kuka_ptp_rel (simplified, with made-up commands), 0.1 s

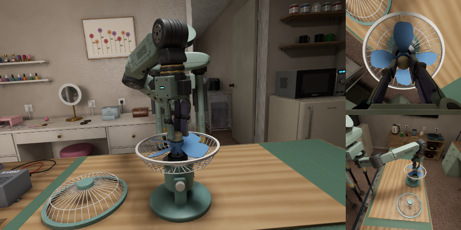R joints 37 120 -88 69 -61 102 163, 795 16 220, -1 0 -100, -80 61 0, 30. Torso joints 574. Base. Camera 1278 49 366, -98 -8 -21, -7 100 -6

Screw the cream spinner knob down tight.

PTP_REL {A1 0.10, A2 -0.05, A3 0.17, A4 0.19, A5 -0.17, A6 -0.08, A7 -1.07}
GRIP(40.2)
